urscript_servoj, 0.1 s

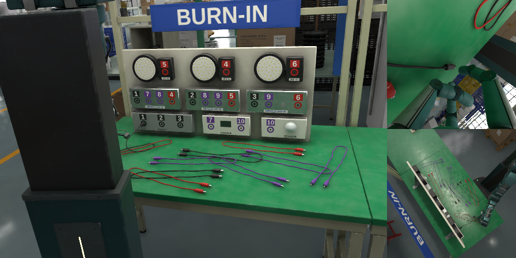R joints -18 29 63 1 -97 -164, 403 139 41, -71 -3 -70, -70 -3 71, 37, tips 0 30 107, 22 13 152, -22 13 152. Torso joints 726. Base. Camera -819 -360 676, 92 9 -39, 7 -100 -7
servoj([-0.3175, 0.5090, 1.1003, 0.0235, -1.6978, -2.8615])
rq_move(191)
set_thumb([0.000, 0.030, 0.107])
set_index([0.022, 0.013, 0.152])
set_middle([-0.022, 0.013, 0.152])
set_torso([0.726])
set_base([0.000, 0.000, 0.0000])

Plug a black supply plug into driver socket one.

servoj([-0.3391, 0.4933, 1.0543, 0.0202, -1.6372, -2.9025])
set_index([0.022, 0.012, 0.152])
set_middle([-0.022, 0.012, 0.152])
set_base([0.000, 0.000, -0.0003])
